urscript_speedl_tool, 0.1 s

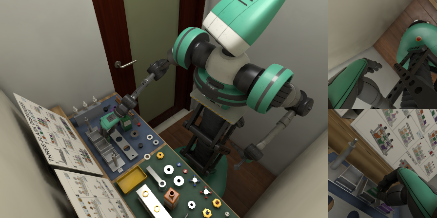R -297 893 598, -29 96 -3, -75 -25 -62, 0, tips 15 41 125, 24 54 125, 7 54 126, -10 43 56, -22 41 51. L 411 1012 568, -25 56 79, -64 -71 30, 96, tips 15 12 123, 21 -106 124, 4 -106 125, -13 -107 122, -28 -104 102. Base. Camera 1846, 0 76 66, 100 0 0

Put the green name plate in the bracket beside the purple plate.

speedl(in_tool([0.003, -0.005, 0.016, 0.08, -0.01, -0.20]), a=5) # right
rq_move(255) # right
set_thumb([0.000, 0.000, 0.000]) # right
set_index([0.000, 0.000, 0.000]) # right
set_middle([0.000, 0.000, 0.000]) # right
set_ring([0.000, 0.000, 0.000]) # right
set_little([0.000, 0.000, 0.000]) # right
speedl(in_tool([0.000, 0.000, 0.000, 0.00, 0.00, 0.00]), a=5) # left
rq_move(0) # left
set_thumb([0.000, 0.000, 0.000]) # left
set_index([0.000, 0.000, 0.000]) # left
set_middle([0.000, 0.000, 0.000]) # left
set_ring([0.000, 0.000, 0.000]) # left
set_little([0.000, 0.000, 0.000]) # left
set_base([0.000, 0.000, 0.00])
